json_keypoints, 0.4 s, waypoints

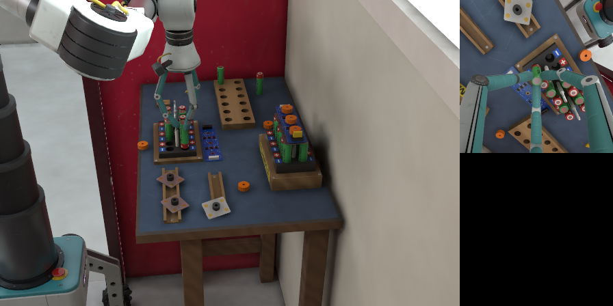R 451 -91 91, -1 0 -100, -38 93 0, 14, tips 0 -12 199, 12 7 199, -12 7 200. Camera 410 -1320 804, 10 83 -55, 99 -12 -1
{"arm": {"points": [451.7, -90.7, 210.8, 457.3, -106.5, 90.8, 444.6, -75.5, 90.8], "thumb": [0.0, -12.0, 199.2], "index": [11.6, 7.1, 199.4], "middle": [-12.0, 6.9, 199.5]}}

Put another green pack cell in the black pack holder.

{"arm": {"points": [450.7, -91.4, 186.8, 454.7, -100.4, 66.7, 447.2, -81.5, 66.8], "thumb": [0.0, -4.9, 197.1], "index": [1.5, 1.5, 195.8], "middle": [-2.1, 0.8, 195.5]}}
